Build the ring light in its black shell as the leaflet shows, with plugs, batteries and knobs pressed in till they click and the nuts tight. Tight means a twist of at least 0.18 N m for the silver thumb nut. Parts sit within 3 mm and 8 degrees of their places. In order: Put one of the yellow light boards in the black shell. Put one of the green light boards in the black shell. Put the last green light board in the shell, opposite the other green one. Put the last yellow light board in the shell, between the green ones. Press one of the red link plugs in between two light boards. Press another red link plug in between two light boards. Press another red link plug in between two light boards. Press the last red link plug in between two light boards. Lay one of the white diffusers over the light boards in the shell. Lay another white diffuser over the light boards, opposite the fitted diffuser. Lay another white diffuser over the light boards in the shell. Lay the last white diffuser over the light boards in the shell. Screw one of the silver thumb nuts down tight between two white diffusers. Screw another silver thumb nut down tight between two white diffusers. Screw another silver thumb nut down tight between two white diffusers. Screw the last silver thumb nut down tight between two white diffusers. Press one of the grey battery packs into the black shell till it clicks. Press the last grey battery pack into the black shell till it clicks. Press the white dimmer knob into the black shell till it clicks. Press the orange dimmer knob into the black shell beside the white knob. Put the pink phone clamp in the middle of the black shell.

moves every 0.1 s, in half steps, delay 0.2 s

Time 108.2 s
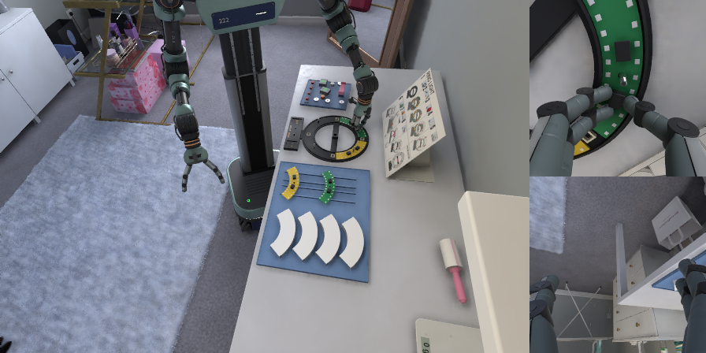C550 R418743447513583446597500523126t500425646i512574647m488574647e391683555 L589771543500600501581499558012t500515645i512485646m488487646e564668604

Lt500508501i500496501m500492501
Lt500508501i500496501m500498500
Lt500508502i500496502
L501494503t500508502i500495502m500501500
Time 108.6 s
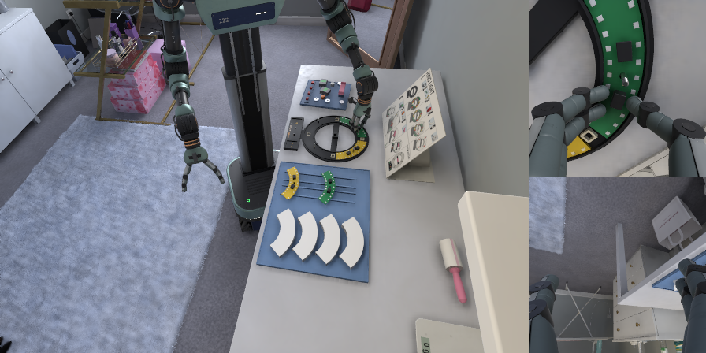C550 R418743447513583446597500523126t500425646i512574647m488574647e391683555 L589771543500600501581499558021t500519644i512483645m488479646e564668604

L501484503501502498500t500506502i500497501
L502466501t500497499i500502499m500503499
L499448490500504500500t500490497i500507497m500505498
L490444463499518502500t500497500i500500501m500500501
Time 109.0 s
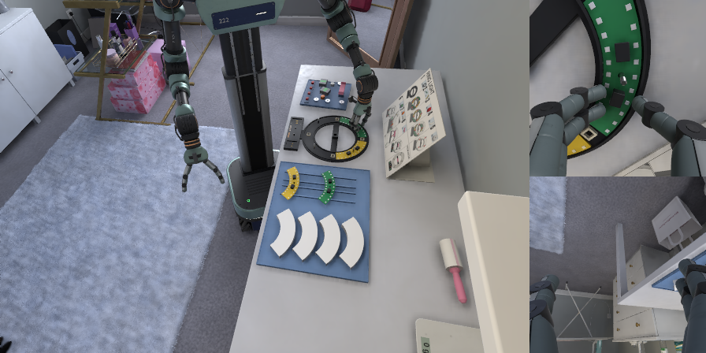C550 R418743447513583446597500523126t500425646i512574647m488574647e391683555 L589769543501600502582498557028t500525646i512479647m488479646e564667605

L482452431499534502500t500500501i500500501m500501500
L480472407500546500500t500503501i500496501m500498501
L476492396500552500500t500502501i500498500
L474498393500554500500
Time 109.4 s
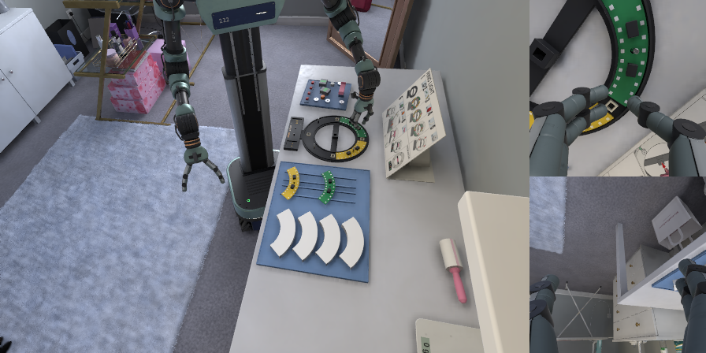C550 R418743447513583446597500523126t500425646i512574647m488574647e391683555 L586758530500600501593499537021t500520645i512482647m488481646e566669600

L475498395498554499500
L479498409497548501500
L483498427499540502500
L487498448500530500500
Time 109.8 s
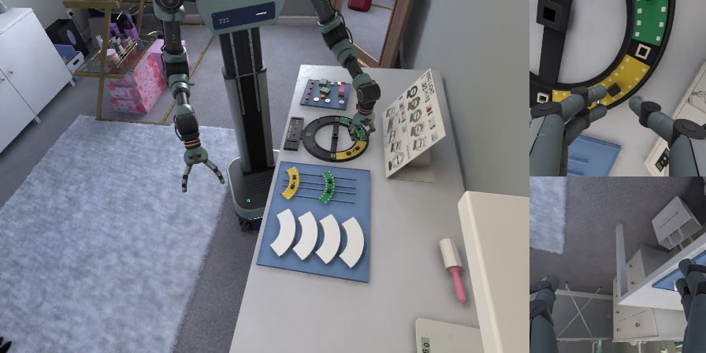C550 R418743447513583446597500523126t500425646i512574647m488574647e391683555 L582758510500600500600500503024t500521646i512480647m488481646e558677585

L491498466500520500500
L495498484498510499500
L497498496
hold
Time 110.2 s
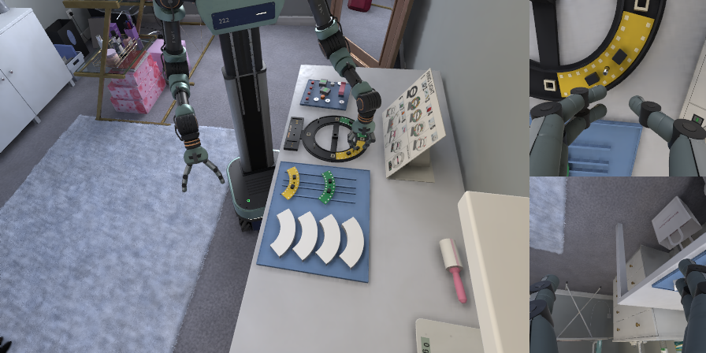C550 R418743447513583446597500523126t500425646i512574647m488574647e391683555 L579758499500600500599500483024t500521646i512480647m488481646e554679572

hold
B502498495
B508493482
B517485465
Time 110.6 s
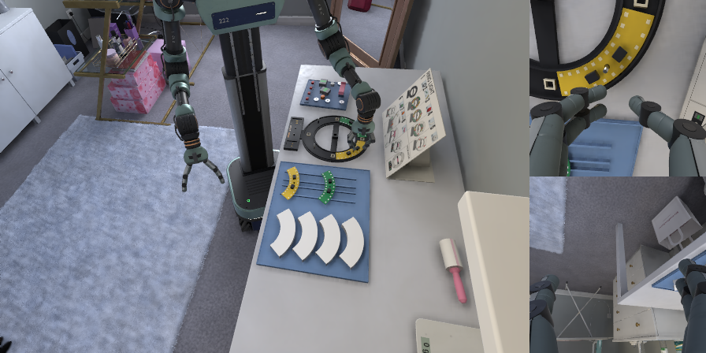C550 R418743447512583446597500523126t500425646i512574647m488574647e391683555 L579758499500600500598500483024t500521646i512480647m488481646e553679571

B524478450
B528474440
B527474440
B524477446
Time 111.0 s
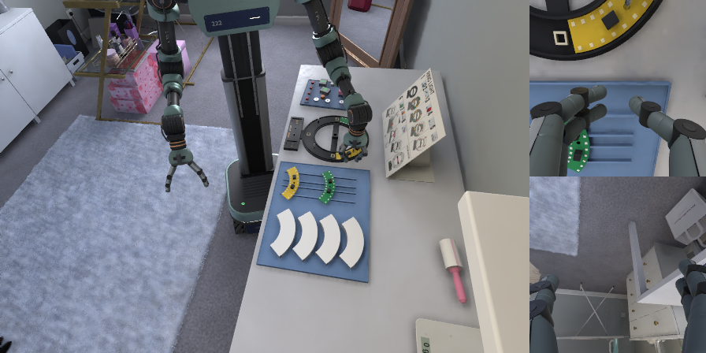C550 R394743444505583445600500509126t500425646i512574647m488574647e382683554 L561758473500600500595500469024t500521646i512480647m488481646e545679548

B518483459
B510491477
hold
hold
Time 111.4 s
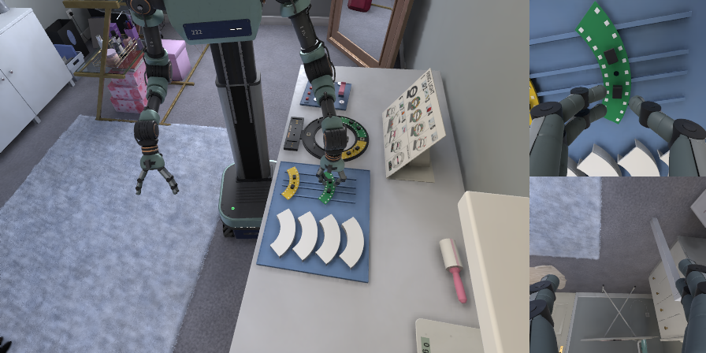C550 R371743443499584445600500497126t500425646i512574647m488574647e374683555 L540758451501600500591500458024t500521646i512480647m488481646e535679529

hold
hold
hold
hold
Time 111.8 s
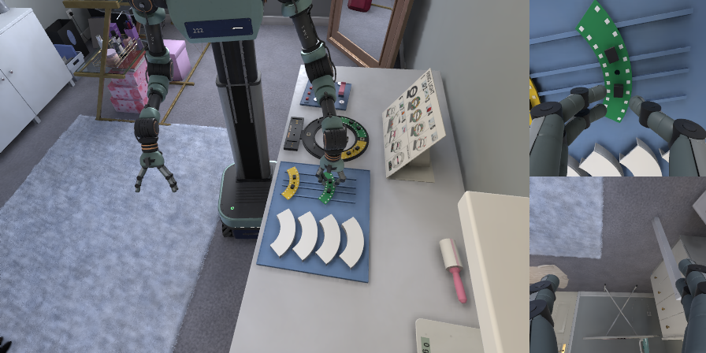C550 R373743444498583445600500497126t500425646i512574647m488574647e374683555 L542758452500600500591500458024t500521646i512480647m488481646e535679529

hold
hold
hold
hold
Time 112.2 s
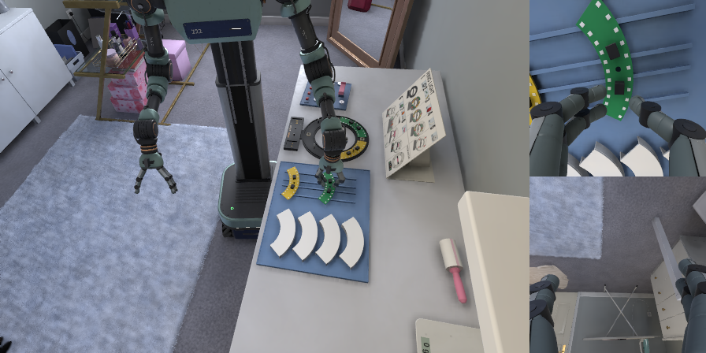C550 R372743444498583445600500497126t500425646i512574647m488574647e374683555 L541758452500600500591500458024t500521646i512480647m488481646e535679529

L500506500
L501516498
L501526498500498500500
L501532498
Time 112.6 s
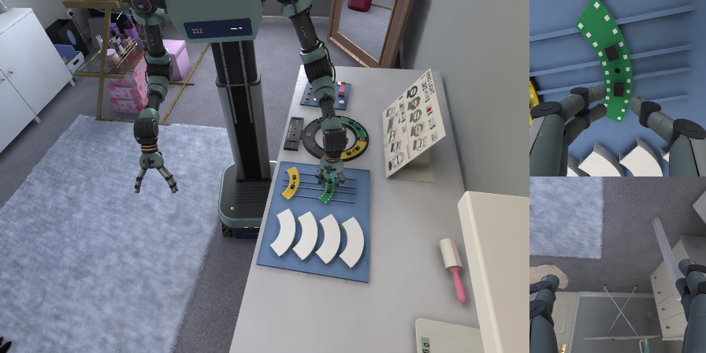C550 R372743444498583445600500497126t500425646i512574647m488574647e374683555 L541760452500600500591500458024t500521646i512480647m488481646e535680528

L500532500
L499526502
L499518502
L499510502
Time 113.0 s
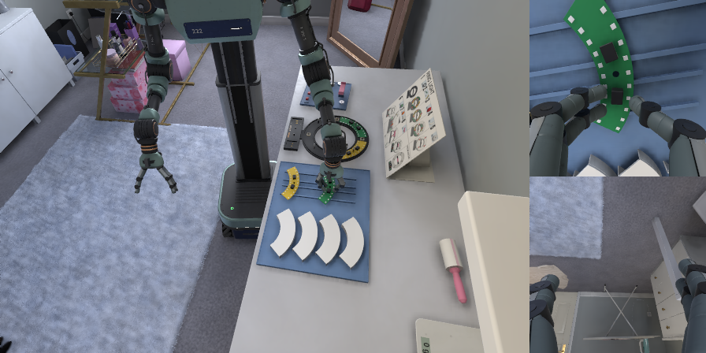C550 R372743444498583445600500497126t500425646i512574647m488574647e374683555 L541767451500600500591500459024t500521646i512480647m488481646e532680525

hold
hold
hold
Lt500495500i500504500m500503500
Lt500494500i500505500m500504500
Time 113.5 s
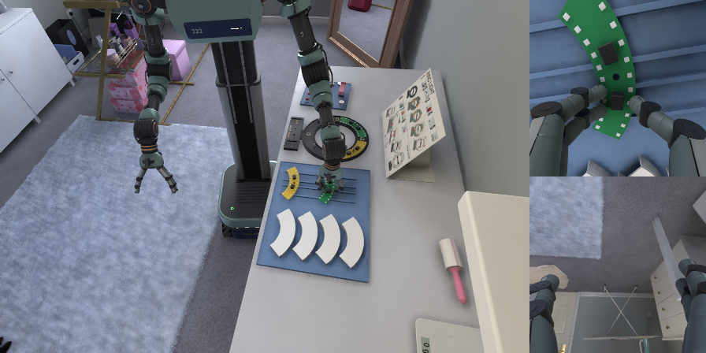C550 R372743444498583445600500497126t500425646i512574647m488574647e374683555 L541768451500600500591500459024t500521646i512480646m488481646e532680524

Lt500494500m500504500
Lt500499500i500505500m500504500
Li500505500m500504500
Lt500498499i500501500m500501500
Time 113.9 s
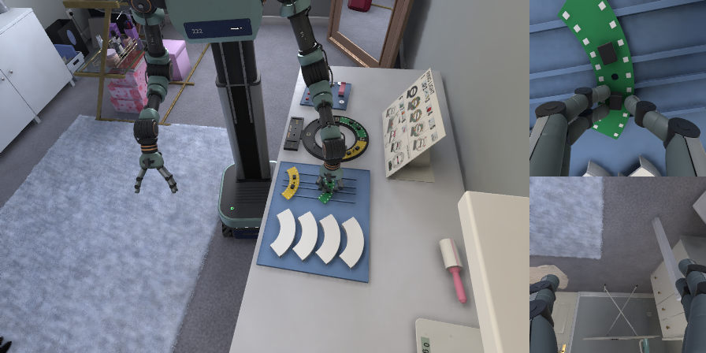C550 R372743444498583445600500497126t500425646i512574647m488574647e374683555 L541768451500600500591500459015t500516646i512484647m488484646e532680524

Lt500493498i500503499m500502499
Lt500490497i500504498m500504498
Li500505498m500505498
Lt500492497i500506497m500506498
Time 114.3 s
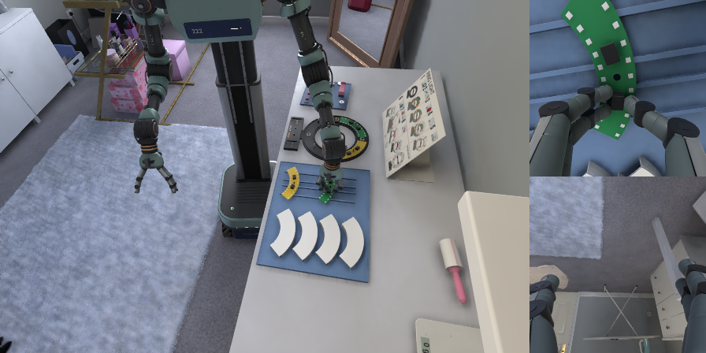C550 R372743444498583445600500497126t500425646i512574647m488574647e374683555 L541768451500600500591500459010t500513645i512487647m488486646e532680525

Lt500492497i500507497m500507498
hold
Lt500491497
hold
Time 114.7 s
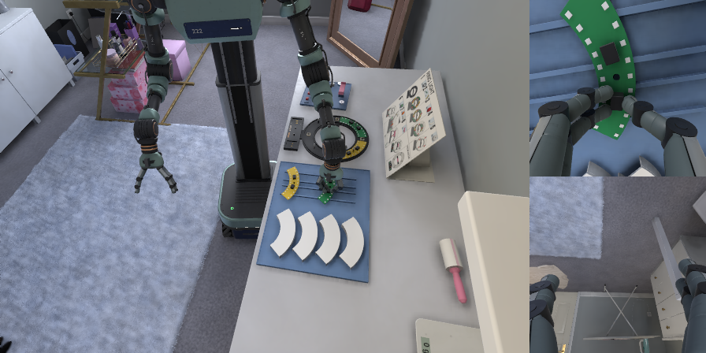C550 R372743444498583445600500497126t500425646i512574647m488574647e374683555 L541768451500600500591500459009t500513645i512487646m488486646e532680525

hold
L501490503
L501480503
L499462506500492500500
L497448514500480500500
L491458534500450500500
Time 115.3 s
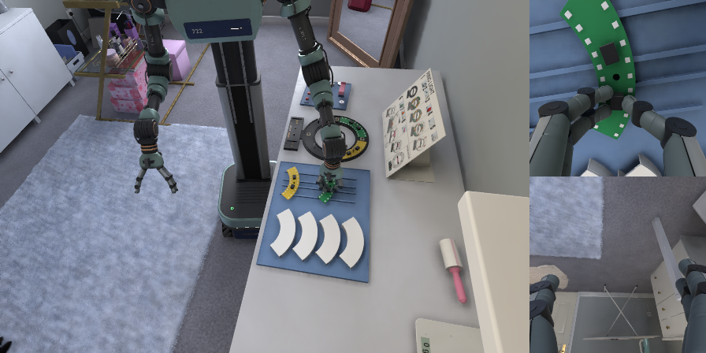C550 R372743444498583445600500497126t500425646i512574647m488574647e374683555 L541766451500600500591500459009t500513645i512487646m488486646e533680527

L483478552500420500500
L480492562500404500500
L479496564500398500500
L479498564499396502500
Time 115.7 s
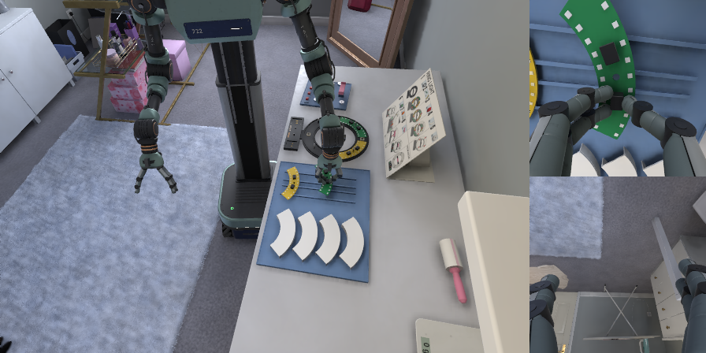C550 R372743444498583445600500497126t500425646i512574647m488574647e374683555 L540759458500600500600500493009t500513645i512487646m488486646e536680535

L480500567499392502500
L481500565502394501500
L479498564502396501500
L479498564500396500500
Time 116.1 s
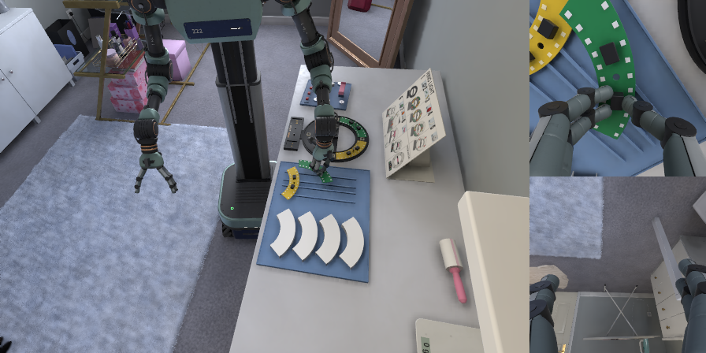C550 R372743444498583445600500497126t500425646i512574647m488574647e374683555 L535758473500600500570500572009t500513645i512487646m488486646e537679552

L479498564500394500500
L479498564500396500500
L481500565500394500500
L481500565500394500500
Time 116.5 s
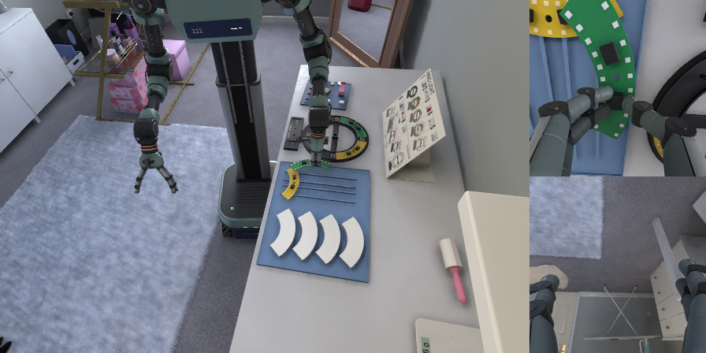C550 R372743444498583445600500497126t500425646i512574647m488574647e374683555 L531758485500600500509500600009t500513645i512487646m488486646e537677561

L480498562499394502500
L480498562499394502500
L481500560500396500500
L480500562500394500500
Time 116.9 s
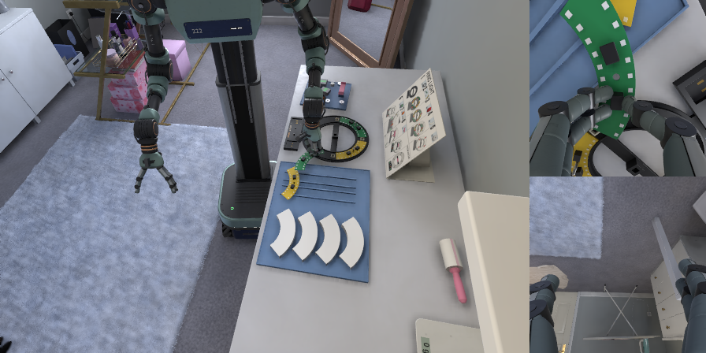C550 R372743444498583445600500497126t500425646i512574647m488574647e374683555 L526758500500600500429500571009t500513645i512487646m488486646e535671575

L480498558500398500500
L484498551500410500500
L487500541500428500500
L491500529500448500500
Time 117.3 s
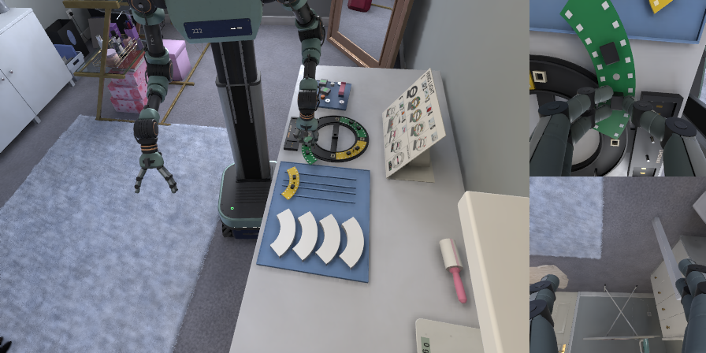C550 R372743444498583445600500497126t500425646i512574647m488574647e374683555 L522758513500600500400500501009t500513645i512487646m488486646e532666585

L494498520500464500500
L497498510500482500500
hold
hold
